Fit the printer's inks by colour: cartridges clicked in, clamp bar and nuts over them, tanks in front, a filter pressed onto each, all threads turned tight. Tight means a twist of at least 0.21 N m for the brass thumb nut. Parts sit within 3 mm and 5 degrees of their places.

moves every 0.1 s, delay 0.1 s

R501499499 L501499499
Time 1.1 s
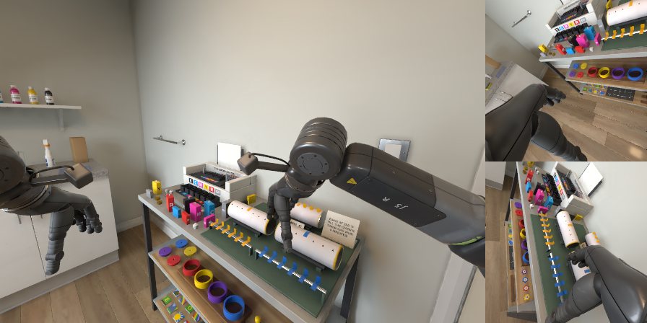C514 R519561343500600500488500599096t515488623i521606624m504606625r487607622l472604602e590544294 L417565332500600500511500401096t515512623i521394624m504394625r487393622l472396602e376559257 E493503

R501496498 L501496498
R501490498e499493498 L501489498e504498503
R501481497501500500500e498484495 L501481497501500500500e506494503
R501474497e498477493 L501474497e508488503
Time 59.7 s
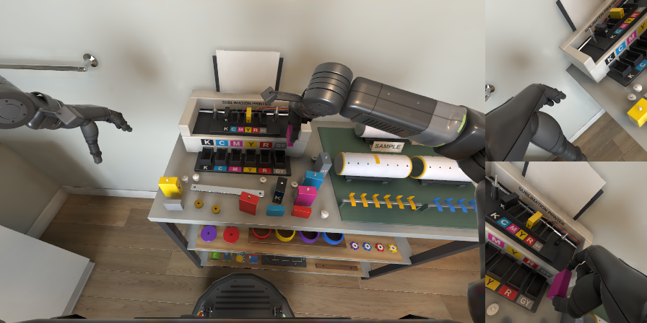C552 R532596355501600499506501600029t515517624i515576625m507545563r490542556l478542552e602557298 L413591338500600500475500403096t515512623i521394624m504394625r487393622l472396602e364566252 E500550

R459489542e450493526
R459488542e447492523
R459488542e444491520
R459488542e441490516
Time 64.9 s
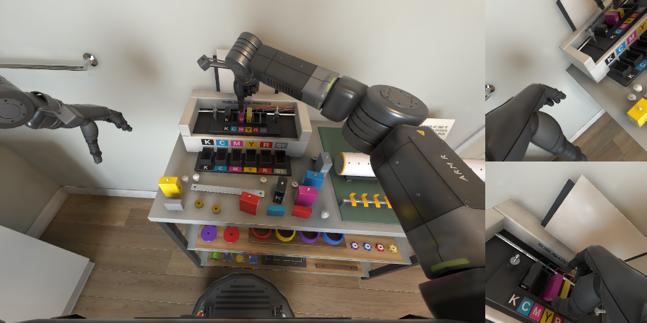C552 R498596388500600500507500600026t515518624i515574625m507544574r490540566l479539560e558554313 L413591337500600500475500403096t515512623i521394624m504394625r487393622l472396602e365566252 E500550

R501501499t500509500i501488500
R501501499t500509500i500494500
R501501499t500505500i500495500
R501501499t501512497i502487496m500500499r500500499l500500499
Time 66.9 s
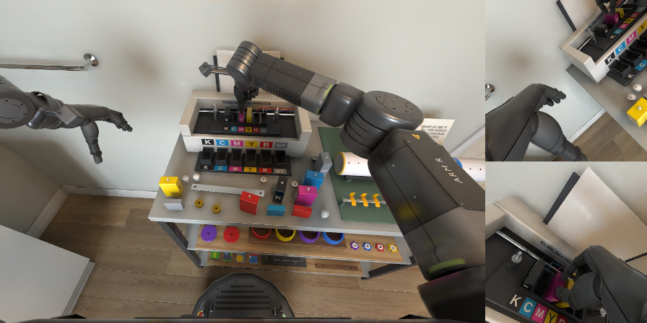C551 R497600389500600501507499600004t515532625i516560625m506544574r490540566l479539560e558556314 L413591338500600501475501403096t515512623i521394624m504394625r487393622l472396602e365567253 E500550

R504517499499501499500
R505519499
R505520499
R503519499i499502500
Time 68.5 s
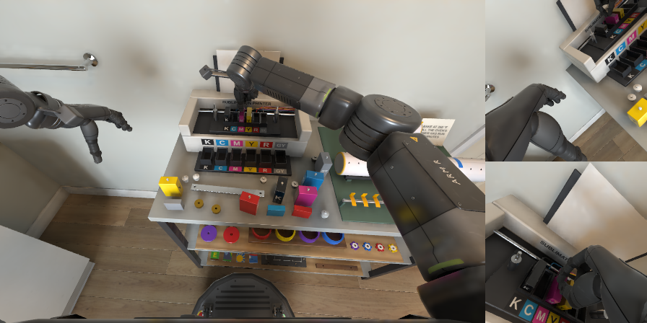C552 R497602390499600502507498600000t516540622i522553623m506544571r490540563l479539557e558558313 L413591337500600500475500403096t515512623i521394624m504394625r487393622l472396602e365566252 E500550

R495482490500490499500t499477502i496521501r500500502l500500502
R487489478500485498500t500481500i498518500
R480499468501481498500
R477504464501479498500t500494500r500500501e510502499
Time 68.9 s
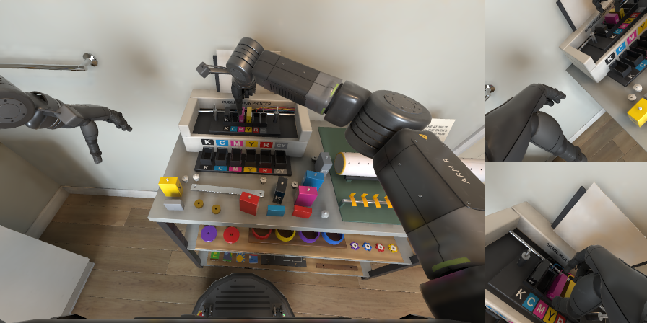C552 R494597385501600502492498600034t515513624i515580625m506544574r490540565l479539559e561556313 L413591337500600500475500403096t515512623i521394624m504394625r487393622l472396602e365566252 E500550

R477506463500479497500
R477506462500479497500
R477506462500480497500
R477506462500480498500
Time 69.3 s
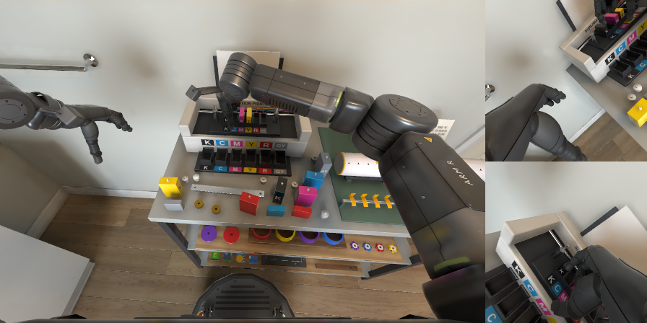C552 R485600371504600504464498593039t515510624i515584625m506544574r490540566l479539559e564558313 L413591337500600500475500403096t515512623i521394624m504394625r487393622l472396602e365566252 E500550

R476506462500479498500
R477507462500479498500
R476506462501479498500e494501501
R477506462501480498500
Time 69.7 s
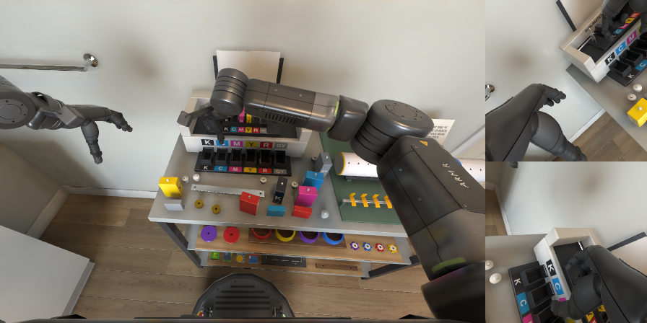C552 R475603356506600506440499580039t515510624i515584625m506544574r490540566l479539559e564560313 L413591337500600500475500403096t515512623i521394624m504394625r487393622l472396602e365567252 E500550

R476506461502480498500
R476507460502480498500
R475507459502479499500
R476506459502479499500
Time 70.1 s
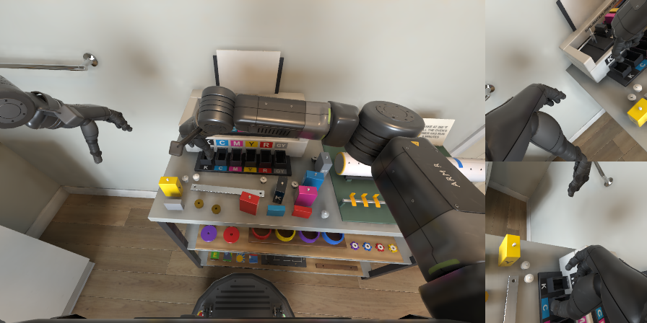C552 R465606341507599511420499560039t515510624i515584625m506544574r490540566l479539559e561561313 L413591337500600500475500403096t515512623i521394624m504394625r487393622l472396602e365566252 E500550

R476506460502480499500
R476507460502480499500e483502500
R476507460502480499500e481500500
R476507460503479499500
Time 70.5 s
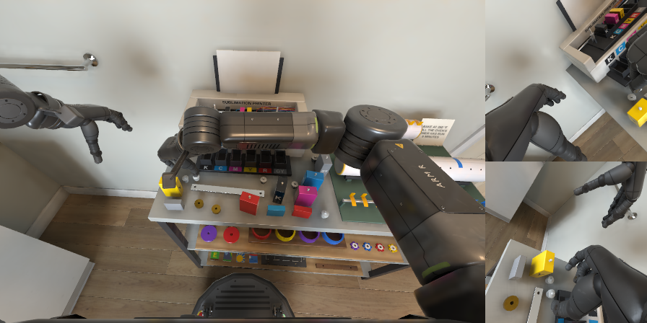C552 R456609326505599515407499536039t515510624i515584625m506544574r490540566l479539559e556563313 L413591338500600500475500403096t515512623i521394624m504394625r487393622l472396602e365567252 E500550

R479511464503480499500
R484516472502481499500
R491519483501484499500
R497520493501488499500
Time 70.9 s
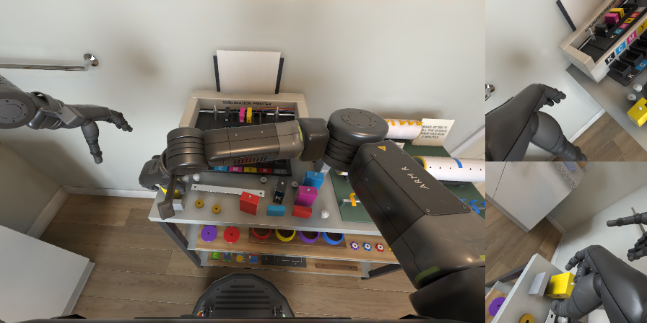C552 R448614314502598520400500510039t515510624i515584625m506544574r490540566l479539559e550564313 L413591338500600500475500403096t515512623i521394624m504394625r487393622l472396602e365567253 E500550

R501514498501493500500
hold
hold
hold
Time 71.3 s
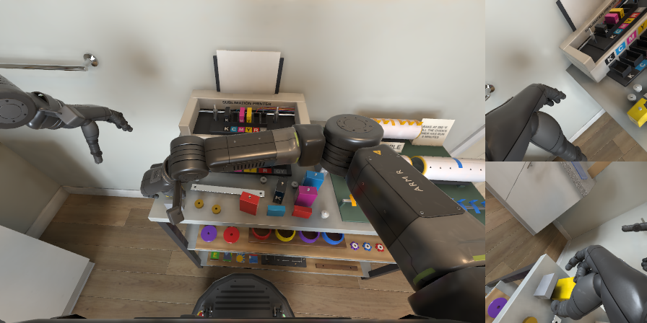C552 R447619313501598521400500501039t515510624i515584625m506544574r490540566l479539559e549567312 L413591338500600500474500403096t515512623i521394624m504394625r487393622l472396602e365567252 E500550

R500507500500501500500
R501515500
R501521500500501501500
R502521500
R501519500
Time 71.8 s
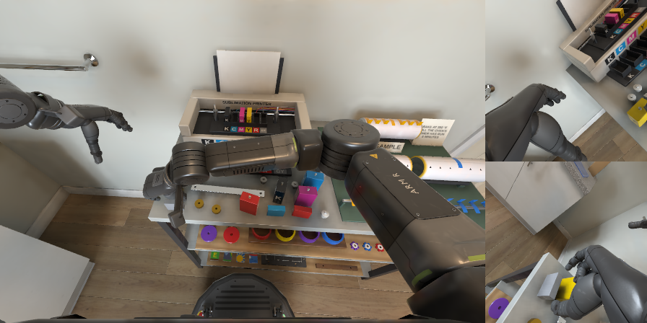C552 R447624313501598521400500502039t515510624i515584625m506544574r490540566l479539559e549570311 L413591338500600500475500403096t515512623i521394624m504394625r487393622l472396602e365567253 E500550

R501514500
R501508499
hold
hold
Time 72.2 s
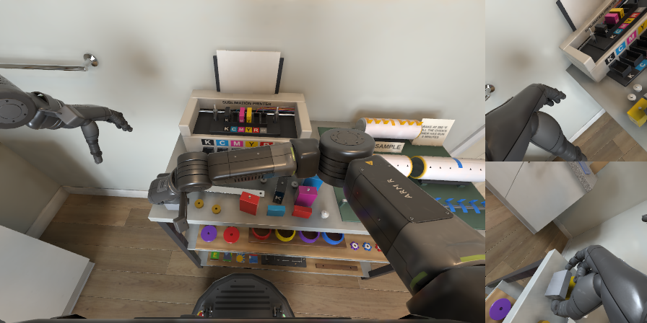C552 R447630313500598521400500502039t515510624i515584625m506544574r490540566l479539559e549574310 L413591338500600500475500403096t515512623i521394624m504394625r487393622l472396602e365567252 E500550

hold
Rt500506500i500495500
hold
Rt500506500i500495500
Rt500504500i500495500
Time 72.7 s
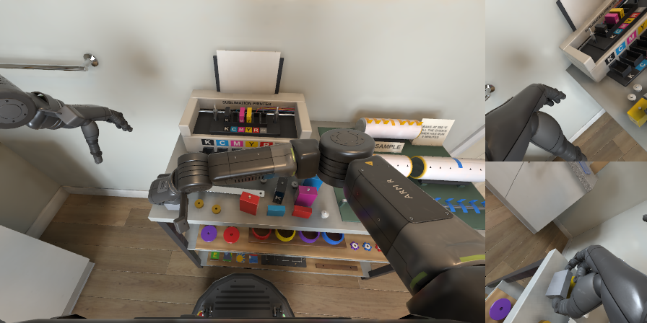C552 R447630313500598521400500502032t515514624i515579625m506544574r490540566l479539559e549574310 L413591338500600500475500403096t515512623i521394624m504394625r487393622l472396602e365567253 E500550

Ri500495500
Rt501501500i501497500
Rt501509499i501492499m500500498r500501498l500500499
Rt502516498i502486498m500500497r500500497l500500497
R500493499500501500500t501518497i501484497
R500481499500503500500t501518497i502482497m500500497r500500497e497487504
R501466500500507500500m500500497r500500497l501501498
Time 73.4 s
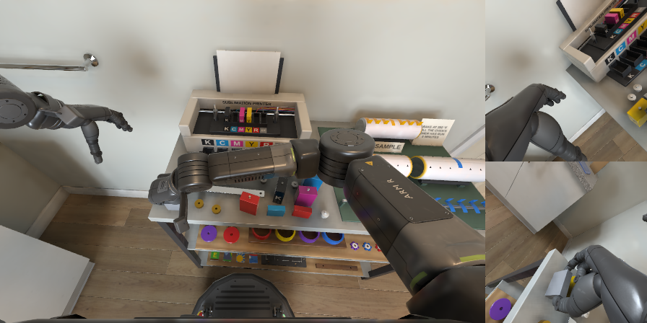C552 R447630313500598521400500503029t515517625i515577625m506544572r490540563l479539557e549574310 L413591338500600500475500403096t515512623i521394624m504394625r487393622l472396602e365567252 E500550

R502453501500513500500m500500497l501501498
R508451507500518500500m500500497r500500497l501501498
R517457517501520500500m500500497l500500498
R528469528500521500500
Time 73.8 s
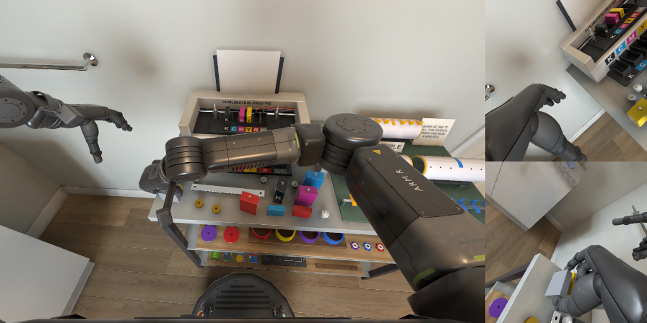C552 R448614314503598520402500518028t515517625i516576625m506544568r490540560l479540555e548566312 L413591337500600500475500403096t515512623i521394624m504394625r487393622l472396602e365567252 E500550

R535479536500520500500m500500497r500501497l500500498
R539484542500520500500
R541486543500520500500e526488500
R541486543500521500500m500501498r499501499l500501499
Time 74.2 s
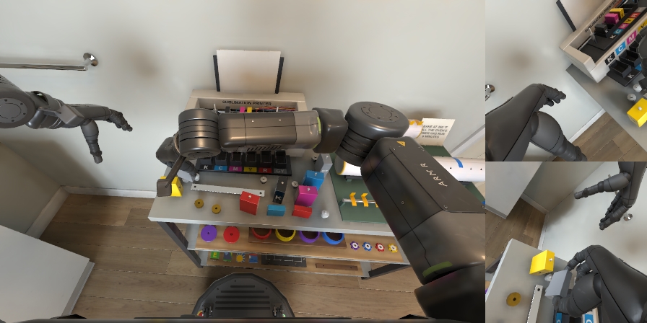C552 R460604327509598519410499544028t515517625i516576625m506544565r491541557l479540552e557561313 L413591337500600500475500403096t515512623i521394624m504394625r487393622l472396602e365567253 E500550

R541486543500520500500
R541487542501520500500
R541486543501520499500r500502499
R541486542500521499500
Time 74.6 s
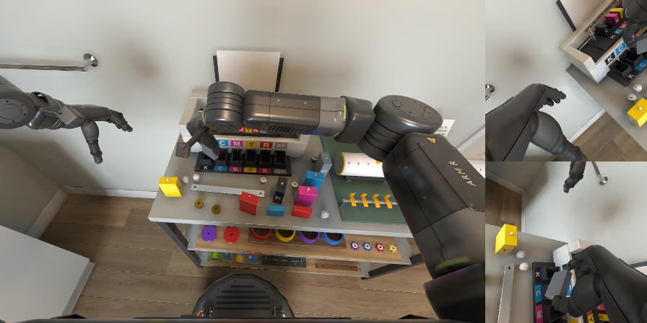C552 R476600344513598515426499567029t515517625i516576625m506545563r490541557l478541551e567558312 L413591338500600500475500403096t515512623i521394624m504394625r487393622l472396602e365567252 E500550

R540486541500521500500
R540487541500521500500e509488499
R539487541501520500500
R540486541501521500500
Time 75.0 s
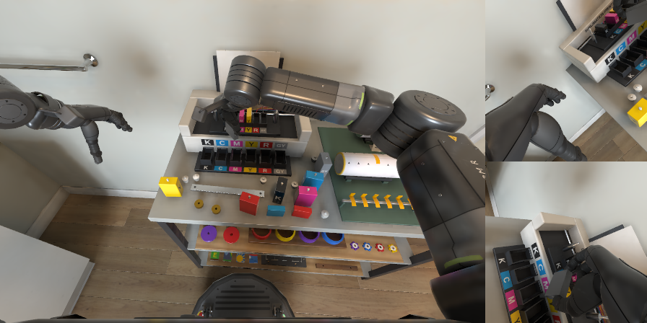C552 R492595361517598511448500585029t515517625i516576625m506545563r490543556l478541551e572554312 L413591337500600500475500403096t515512623i521394624m504394625r487393622l472396602e365567252 E500550

R539487540501521500500
R539487540500521500500
R538488539500520500500
R533498533501520500500 L501499499
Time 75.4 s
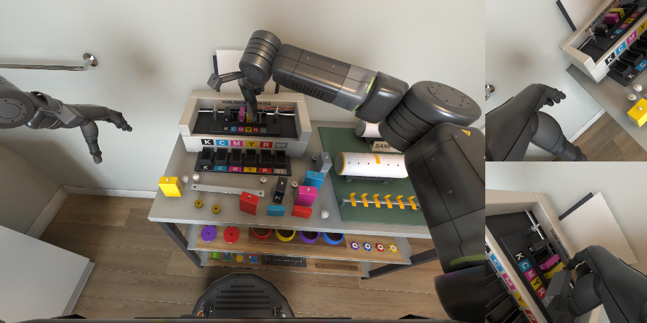C552 R507590377520598506474500597029t515517625i516576625m506545563r490543556l478541551e573551311 L413591337500600500475500403096t515512623i521394624m504394625r487393622l472396602e365566252 E500550

R523514523501520500500
R513527512501518500500
R506529505501514500500e487510503
R502521500501508499500
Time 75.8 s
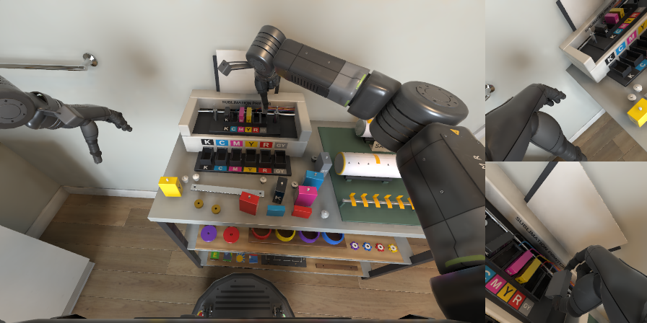C552 R517594387520598500500500600029t515517625i516576625m506545563r490543556l478541551e569552312 L413591337500600500475500403096t515512623i521394624m504394625r487393622l472396602e364566252 E500550

Rt502518497
R500502498500501500500
hold
hold
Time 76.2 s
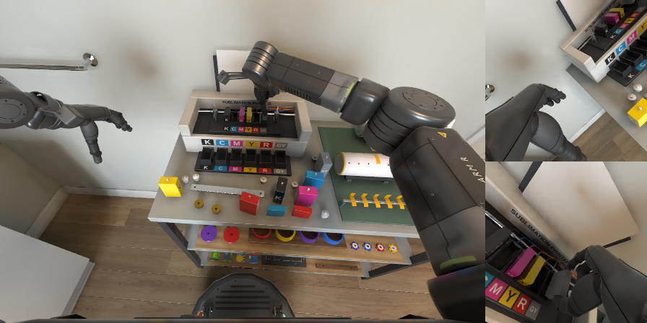C552 R517600387521598499508499600029t515517625i516576625m506545563r490543556l478541551e567554312 L413591337500600500475500403096t515512623i521394624m504394625r487393622l472396602e365566252 E500550

R501499499
R501501499500499500500
R500503499500499499500
R500505499
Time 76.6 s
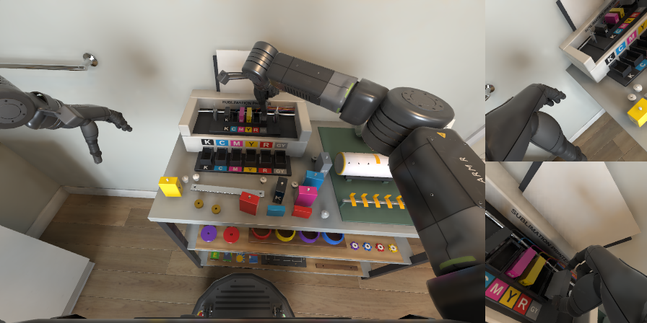C552 R517600387521598499507499600029t515517625i516576625m506545563r490543556l478541551e567554312 L413591337500600500475500403096t515512623i521394624m504394625r487393622l472396602e365566252 E500550

R500505499
R500504499
R501504499
R501504499
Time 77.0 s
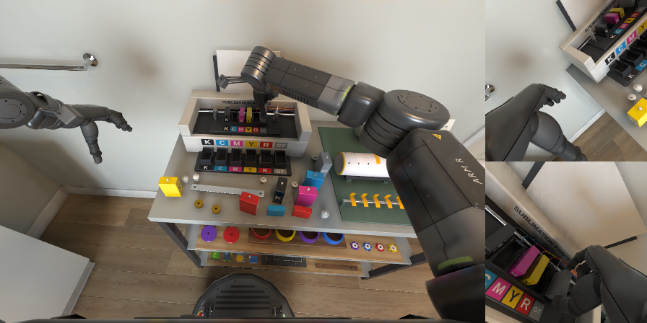C552 R516602387522598499507499600029t515517625i516576625m506545563r490543556l478541551e567555312 L413591337500600500475500403096t515512623i521394624m504394625r487393622l472396602e365566252 E500550

R501505499
R501505499
R501507499
R502508499
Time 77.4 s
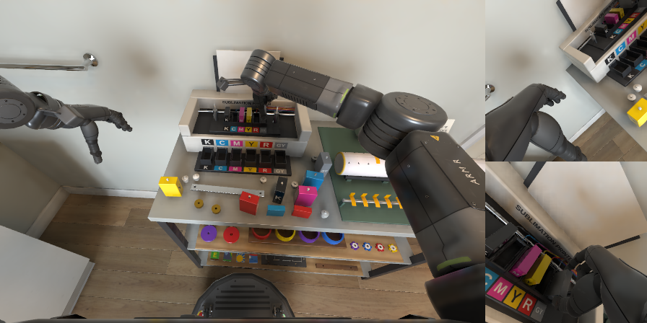C552 R516604388521598500507499600029t515517625i516576625m506545563r490543556l478541551e567556313 L413591337500600500475500403096t515512623i521394624m504394625r487393622l472396602e365566252 E500550

R502509499
hold
hold
hold
R502504499t502514498i501487498
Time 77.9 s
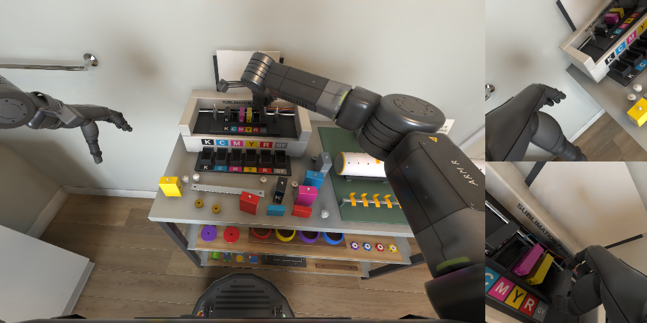C552 R516605388521598500507499600029t515517625i515576625m506545563r490543556l478541551e566557313 L413591338500600500475500403096t515512623i521394624m504394625r487393622l472396602e365567253 E500550

R502502499t501505500i500495500
R502501499t500499500i500501500
R503500499499500501500t500499500i500501500
R503495499500500504500t500498500i500502500
R503489499500500508500t500498500i500502500
R503482499501500511500t500496500i500504500m500500502r500499501l500499501
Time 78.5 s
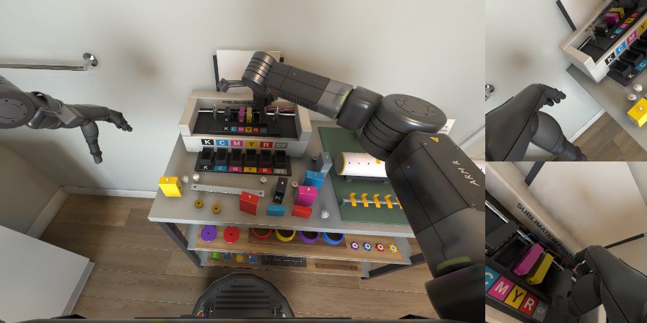C552 R517605387520598499507500600032t515515625i515578625m506545563r490543556l478541551e568557312 L413591337500600500475500403096t515512623i521394624m504394625r487393622l472396602e365567252 E500550

R504479499500500513500i500503500m500499506r500499502l500499504
R504481499500500511500t500498500m500498507r500498506l500499503
R503485499500500509500m500499507r500499504l501499506
Rm500500506r500497504
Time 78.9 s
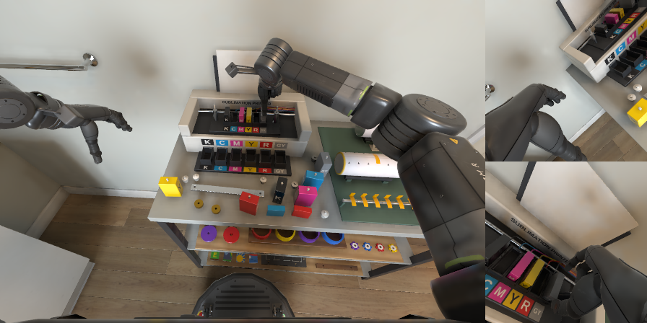C552 R517598387505600499507500600037t515511625i515582625m506544568r490542558l478540554e573557311 L413591337500600500474500403096t515512623i521394624m504394625r487393622l472396602e364566252 E500550

R501496499r500498503l501499504
Rr500499503l500500502
Rm500500501r500500502
Rr500500502l500500501
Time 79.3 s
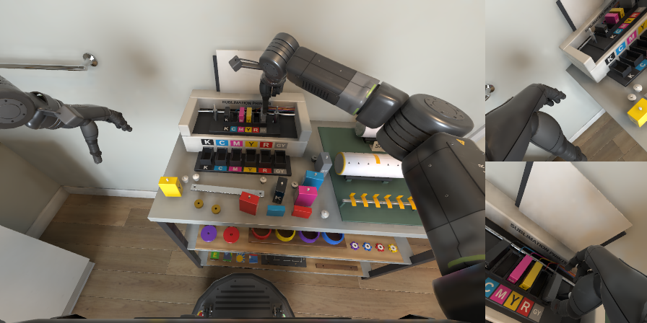C552 R517596387500600500507500600037t515511625i515582625m506544574r490539564l479539559e575556311 L413591337500600500475500403096t515512623i521394624m504394625r487393622l472396602e364566252 E500550

R501500499t500505500i500494500r500501502
R501501499t500511500i500489500
Rt500511500i500488500
R501501499t500511500i500488500
R501501499t500511500i500488500
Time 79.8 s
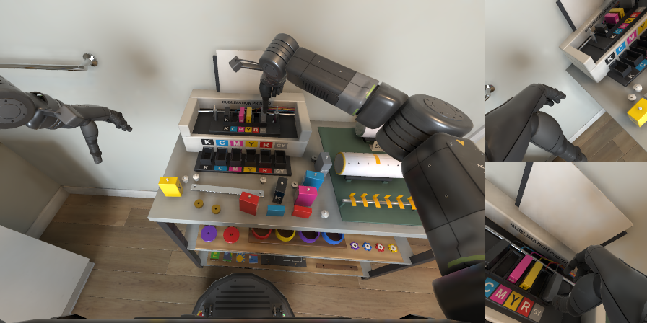C552 R517597387501600500507500600024t515519625i515572626m506543574r490540566l479539560e575557311 L413591337500600500475500403096t515512623i521394624m504394625r487393622l472396602e364566252 E500550

R501501498t500511500i500494500
R501501499t500505500i500495500
R501501499t500502500
R501501499t500506498i501491498m500500499r500500499l500500499
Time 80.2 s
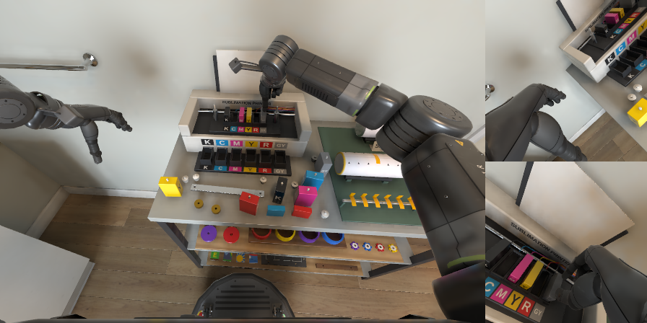C552 R517598387501600500507500600007t515531625i515563626m507543574r490540566l479539560e575557311 L413591337500600500475500403096t515512623i521394624m504394625r487393622l472396602e364566252 E500550

R501501499t500502500i500499500m500500501r499500500l501500500
hold
R502501499m500500501r500500501
hold
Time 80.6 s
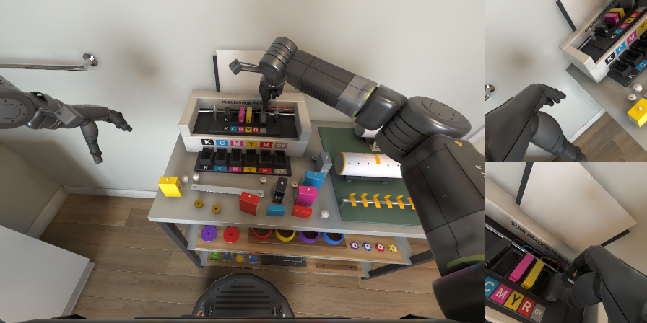C552 R517598387501600500507500600003t515533625i516559625m507543574r490540566l479539560e575558311 L413591337500600500475500403096t515512623i521394624m504394625r487393622l472396602e364566252 E500550

R501501499
R501501499
R501502499
R501502498
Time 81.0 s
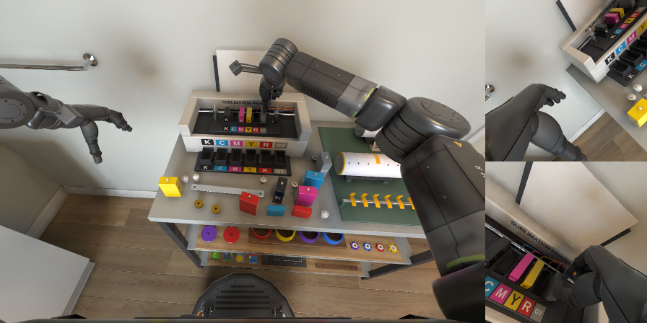C552 R517599387501600500507500600005t515533625i515560626m507543575r490540566l479539560e575558310 L413591337500600500475500403096t515512623i521394624m504394625r487393622l472396602e364566252 E500550

R501503498
R501505499
R501506499500500501500
R501508499
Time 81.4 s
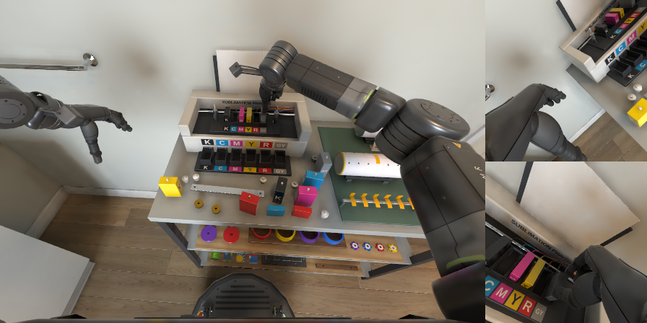C552 R517600387500600500507500600004t515533625i516560626m507543575r490540566l479539560e575559310 L413591337500600500475500403096t515512623i521394624m504394625r487393622l472396602e364566252 E500550

R502511499i500501500e501502499
R503513499t500501499
R503515499t500501499
R503517499
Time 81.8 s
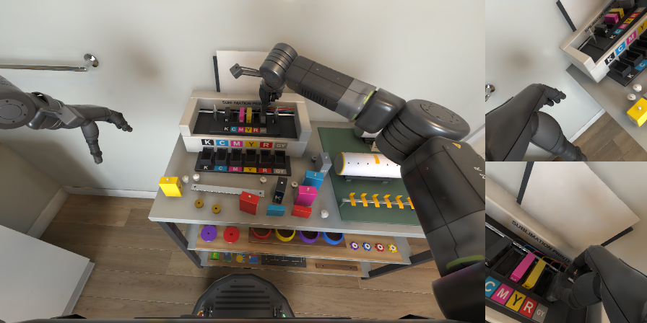C551 R517601388499600501507499600005t515532625i516560625m507543575r490540566l479539560e576559311 L413591338500600501475501403096t515512623i521394624m504394625r487393622l472396602e365567253 E500550

R503519499
R503521499
R502520499i500499500
R502522499t500507498i501493498m500500498r500500498l500500499
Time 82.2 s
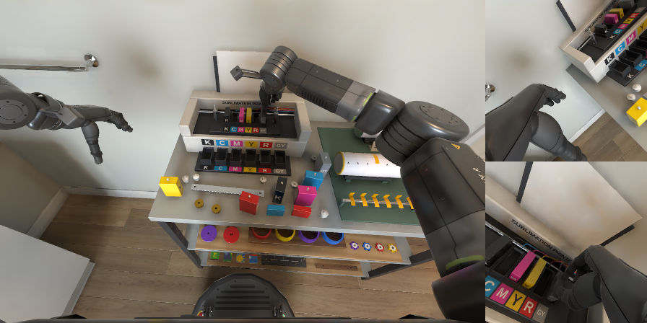C551 R517602388499600502507499600004t515533624i516560625m507543575r490540566l479539560e576560311 L413591338500600501475501403096t515512623i521394624m504394625r487393622l472396602e365567253 E500550

R503525499t501513496i502487495m500500497r500500497l500500497
R503527499t502517494i503482493m500500497
R501501503500500500500t503519494i503483493m500500497r500500497
R502500507t504520493i502488494m500500497r500500497l501500497
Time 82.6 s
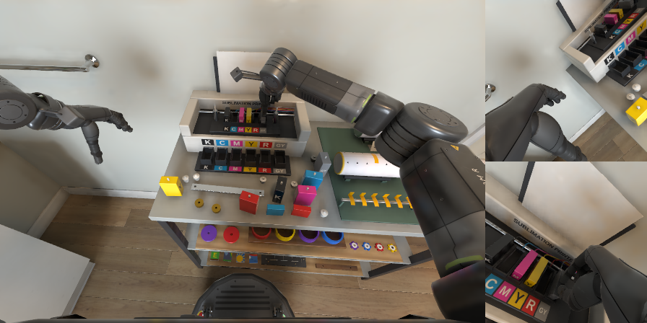C551 R516603388499600501506499600000t513537622i517550621m507544572r490540564l479539557e576560312 L413591338500600501475501403096t515512623i521394624m504394625r487393622l472396602e365567254 E500550

Ri502489495m500500497
Rt504517493i502488494m500500497r500500497
Rt504517493m500500497r500500497l500500498
Rm500500497l500500498
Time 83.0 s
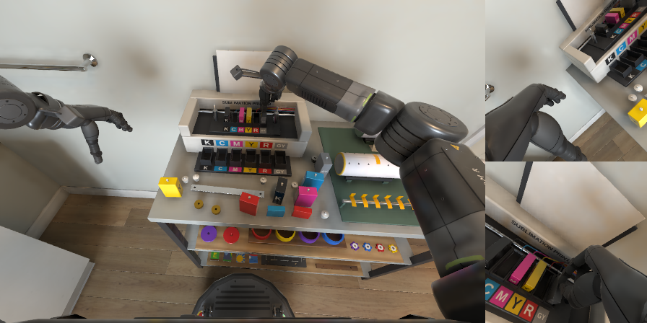C552 R516602388498600501507499600000t513542621i520549622m507544569r490540561l479539555e576560310 L413591337500600500475500403096t515512623i521394624m504394625r487393622l472396602e365566252 E500550

Rt502490503i498511504m500500503r500500502l500500501
R502493499500499500500t503484503i498517504m500500503r500500507l500500506
R502485498500496499500t502478503i498522503r499502506l499501505
R502483491500491499500t501477501i499524501m500500502r499501504l500501503
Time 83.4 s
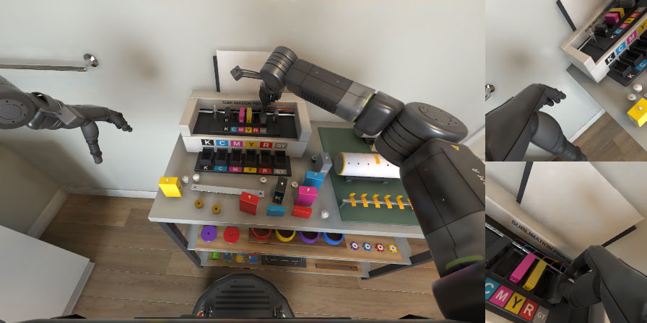C552 R517602388499600501506499600000t514537623i516556624m507544569r491539561l479539555e576560310 L413591337500600500475500403096t515512623i521394624m504394625r487393622l472396602e365567252 E500550

R502489479501485498500t500481500i499519500m500500502r500500502l500500502
R502499468501482498500t500488500m499500504l501499501
R503505463501480497500i500505500e530503488
R504508461500480497500i500501500e529504487
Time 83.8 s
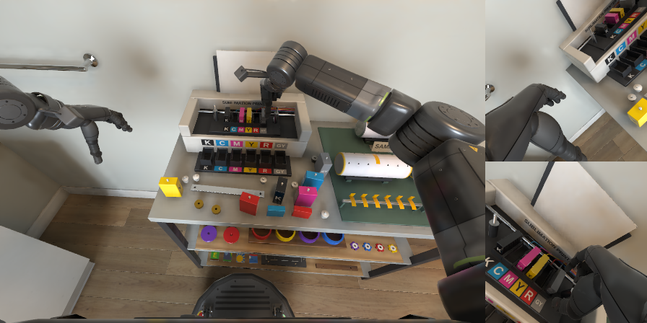C552 R517598382501600502489498599035t515513624i515582626m506544572r490540566l479539559e583559308 L413591337500600500475500403096t515512623i521394624m504394625r487393622l472396602e365566252 E500550

R503509460500480497500m500500501e528504486
R503510460500480498500t500501500i500499500e527505485
R503509460500480498500
R504509460500480497500
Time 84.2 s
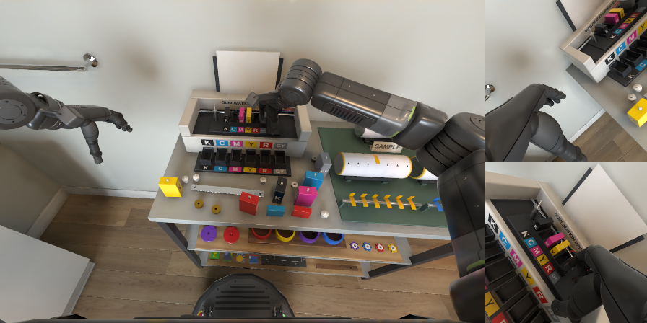C552 R518602367504600504463498593038t515511624i515583626m506544574r490540566l479539559e594561303 L413591338500600500475500403096t515512623i521394624m504394625r487393622l472396602e364566252 E500550

R504509460500480497500
R504509460501480498500
R504509461501480498500
R503509461501480498500
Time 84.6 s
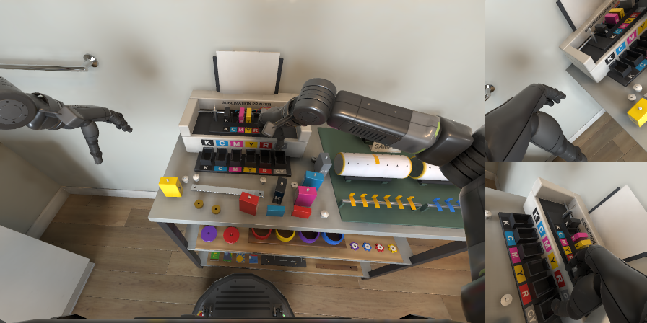C552 R519606352507600507439499579037t515511624i515582626m506544574r490540566l479539559e603563296 L413592338500600500475500403096t515512623i521394624m504394625r487393622l472396602e364567252 E500550

R503509461501480498500
R504509461502480499500e518499483
R504509462502480499500
R504509462502480499500
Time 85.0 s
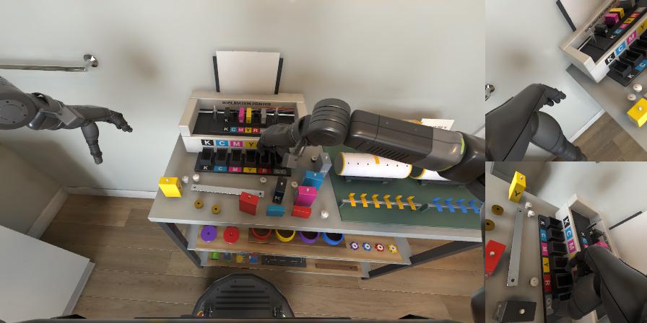C552 R520609337507599511420499560037t515511624i515582626m506544574r490540566l479539559e610564290 L413592338500600500475500403096t515512623i521394624m504394625r487393622l472396602e364567252 E500550

R504509461502480498500
R504509461502479499500
R504508462502480499500
R503509463502480499500
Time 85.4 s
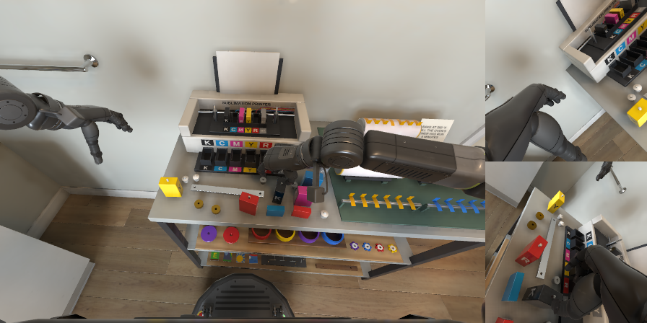C551 R521613322505599516407499536037t515511624i515582626m506544574r490540566l479539559e616564283 L413592338500600500475500403096t515512623i521394624m504394625r487393622l472396602e364567252 E500550

R503509464502481498500
R503510473502484499500
R502511485501489499500
R501509495500494500500
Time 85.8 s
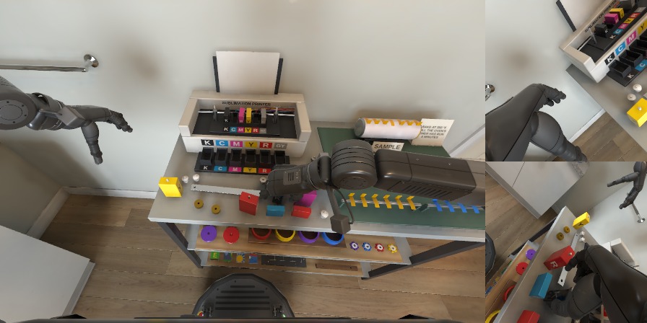C551 R522617309502598520401500511037t515511624i515582626m506544574r490540566l479539559e620564278 L413592338500600500475500403096t515512623i521394624m504394625r487393622l472396602e364567252 E500550

R501504499500497500500
hold
hold
hold
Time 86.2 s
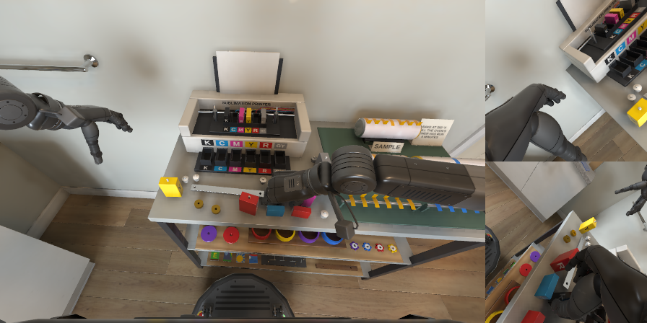C551 R522619308501598521400500505037t515511624i515582626m506544574r490540566l479539559e620565278 L413592338500600500475500403096t515512623i521394624m504394625r487393622l472396602e364567252 E500550

hold
hold
R500500501
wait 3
R500507501500501500500
R500515501
